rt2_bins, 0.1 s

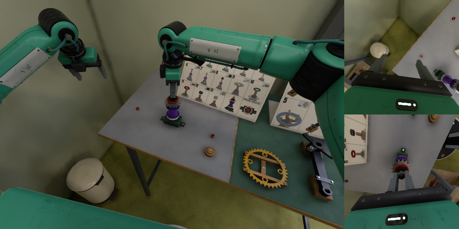R 599 112 178, -1 0 -100, -98 -19 1, 18. L 583 436 223, 32 12 -94, 35 -94 0, 86. Base. Camera 134 19 561, 67 14 -73, 20 -98 0

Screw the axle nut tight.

0 128 128 128 128 128 170 187 128 128 128 128 128 128 55 128 128 128
